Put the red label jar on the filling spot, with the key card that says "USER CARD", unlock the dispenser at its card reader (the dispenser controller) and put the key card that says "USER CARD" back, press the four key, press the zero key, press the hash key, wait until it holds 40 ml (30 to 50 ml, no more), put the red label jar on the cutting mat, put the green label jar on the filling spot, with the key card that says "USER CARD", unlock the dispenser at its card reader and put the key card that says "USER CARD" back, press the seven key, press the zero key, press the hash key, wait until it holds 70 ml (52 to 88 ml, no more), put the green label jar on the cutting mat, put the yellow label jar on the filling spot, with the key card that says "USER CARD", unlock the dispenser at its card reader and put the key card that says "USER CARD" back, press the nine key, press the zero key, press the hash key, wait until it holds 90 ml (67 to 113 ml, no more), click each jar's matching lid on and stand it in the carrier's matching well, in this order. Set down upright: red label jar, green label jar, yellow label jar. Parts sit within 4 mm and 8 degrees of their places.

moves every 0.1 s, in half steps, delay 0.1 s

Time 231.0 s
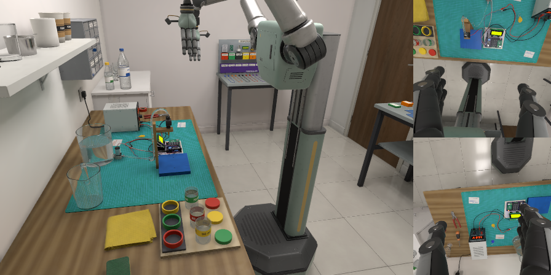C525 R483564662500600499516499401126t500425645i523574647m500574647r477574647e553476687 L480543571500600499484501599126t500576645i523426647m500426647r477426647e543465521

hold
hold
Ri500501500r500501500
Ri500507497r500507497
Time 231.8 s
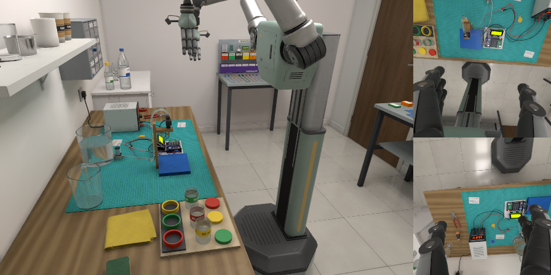C525 R483564662500600499516499401126t500425645i523590639m500574647r477590639e553476687 L480543571500600499484501599126t500576645i523426647m500426647r477426647e543465521

Ri500510492r500510492
hold
hold
R503508499501496503500t500503500m500498500 L508506491500496500500t500497500i500503500m500503500r500503500
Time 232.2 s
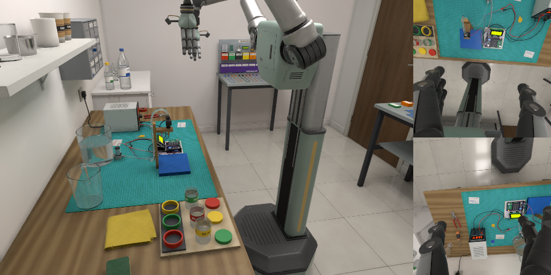C525 R483564662500600499516499401126t500424645i523602630m500574647r477602630e553476687 L480543571500600499484501599126t500576645i523426647m500426647r477426647e543465521

R504522500501492505500t500506500m500494500 L512514479502492501500t500494500i500506500m500506500r500506500
R504544500502486508500t500509500m500491500 L518528462502486501500t500491500i500509500m500509500r500509500
R504562500503480511500t500510500m500490500 L523540444502478501500t500490500i500510500m500510500r500510500
R505580503504474514500t500510500m500490500 L530556425503468502500t500490500i500510500m500510500r500510500
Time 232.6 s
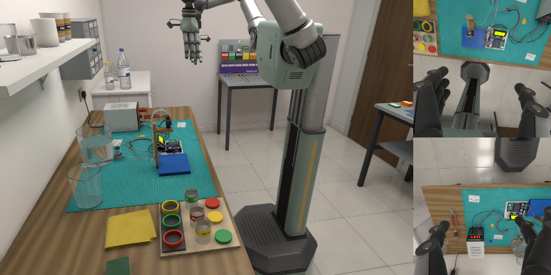C525 R483573663494600500526502403113t500433645i523602629m500564647r477602629e553481692 L483549564500600500473500596113t500567645i523436647m500436647r477436647e541466510

R506590506504470516500t500508500m500490500 L536568410503462502500t500492500i500510500m500510500r500510500
R506596506503468518500t500507499m500489499 L540574403506460501500t500494500i500511500m500511500r500511500
R506596506503468518500t500506499m500489499 L540576403506460501500t500494500i500511500m500511500r500511500
R508596507505470519500t500506500m500489500 L538578402506458501500t500493500i500511500m500511500r500511500e507540391
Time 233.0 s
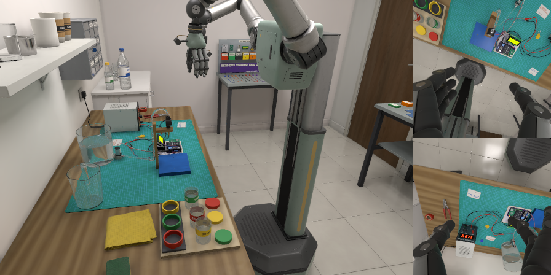C525 R483591664484599500544507411094t500441645i523602629m500553647r477602629e554490698 L490563547498600504450496586095t500559646i523447647m500447647r477447647e539470490

R507596508505470519500t500507500m500489496 L535576400508458502500t500492500i500510500m500510500r500510500e517544394
R506596510505468519500t500508500m500489492 L532576396511458502500t500492499i500504500m500504500r500504500e524552391
R504594509504468516500t500509500m500495495 L528576396511458502500t500491499i500503500m500503500r500503500e531558395
R499592509505468515500t500509497m500496493 L526576395511458502500i500500499m500500499r500500499
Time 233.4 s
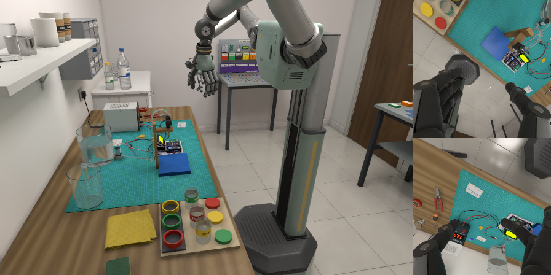C525 R483613666471596498562517424073t500448645i523602629m500539641r477602629e555505706 L497580526495599509426490566077t500552645i523456647m500456647r477456647e543480466

R494592510506466510500t500509494 L523574393513458501500t500499500i500503500m500503500r500503500e546592388
R489588512506466506500t500509491 L520574394515458502500i500501500m500501500r500501500e559618382
R483584513508464502500t500506495m500498499 L516576392518458501500t500498500e576630392
R476574514508464498500t500502503i500498502m500494498r500498502 L511574389520458502500t500498500i500501500m500501500r500501500e595624412
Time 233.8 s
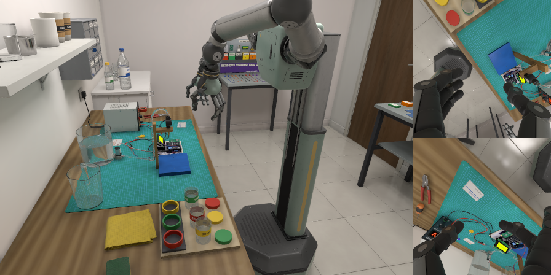C525 R481633668466594494578524442059t500459639i523602629m500536636r477602629e554518710 L501597504490598518409483538073t500549645i523458647m500458647r477458647e554500441

R472564516509466492500t500500499i500501500m500500499r500501500 L508570389521458500500t500494500i500503500m500503500r500503500e605608431
R471558518510470487500t500502498m500499500 L507570388523458500500t500499500i500501500m500501500r500501500e603596453
R469552517510472483500t500504497i500498502m500496499r500498502 L502570388525458501500t500499500e599580469
R466550515511470481500t500501496i500499500m500502501r500499500 L498572388526460499500t500498500i500499500m500499500r500499500e581566480
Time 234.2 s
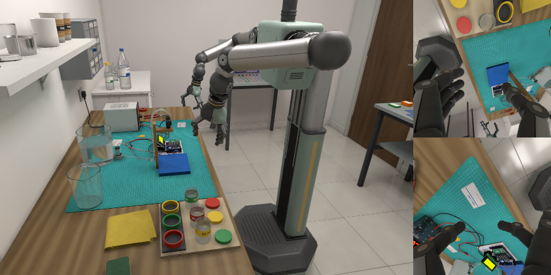C525 R475647671475596492591521465054t500462638i523602630m500534635r477602630e555547711 L503612481482594530402480505068t500545645i523459647m500459647r477459647e577524426

R462548513511470481500i500501499r500501499 L495572389529462498500e559546490
R462546513510470483500e429556452 L491570388532462497500i500499500m500499500r500499500
R465544512510470483500i500504496r500504496e424526456 L491568388533462498500t500499500
R469542514511474485500i500503497r500503497e426516457 L490566390534464497500
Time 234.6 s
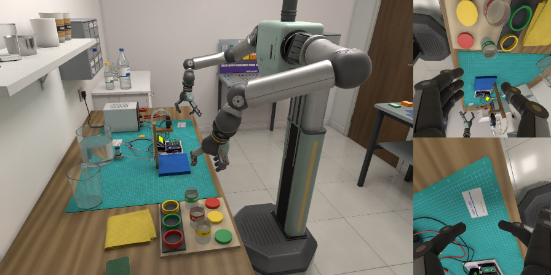C525 R467658674490599494599509488054t500463635i523600631m500535636r477600631e544569701 L501628457473586544405484472067t500544645i523459647m500459647r477459647e590535423

R474536513510478487500i500503497r500503497e434512458 L489564395534466497500
R482524511508484491500i500504497r500504497e452506468 L489554411531470499500
R489512507504490493500e469502478 L493544429524476498500
R498504503i500502498r500502498e484500488 L496530451517484498500
